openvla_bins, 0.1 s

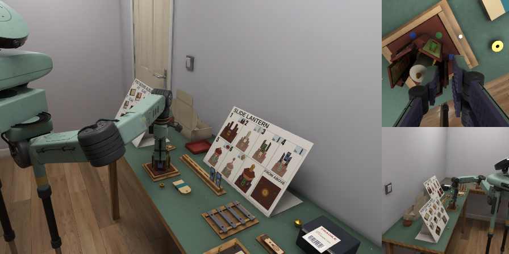R -127 116 1034, -6 92 39, 1 39 -92, 16. Base. Camera 1438, 6 -92 -39

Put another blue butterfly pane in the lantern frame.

128 123 126 128 128 128 34 128 128 128
